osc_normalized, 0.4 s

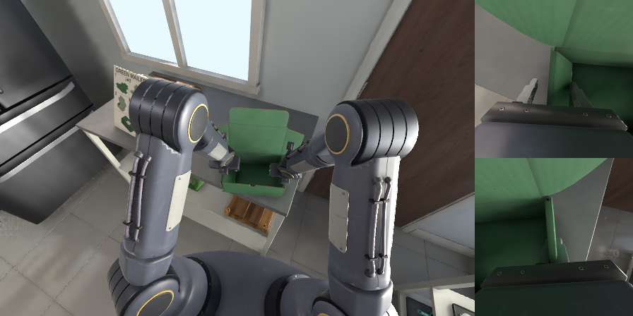R 508 -107 22, 40 1 -91, 4 -100 0, 9. L 504 119 39, 39 1 -92, 4 -100 0, 65. Base. Head 8 52. Camera 47 10 705, 61 9 -79, 14 -99 0

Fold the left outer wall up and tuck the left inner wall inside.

[0.001, 0.002, 0.000, 0.000, 0.000, 0.000, 1.00, 0.006, 0.012, -0.010, 0.000, 0.000, 0.000, -0.18, 0.000, 0.000, 0.000, 0.000, 0.000]
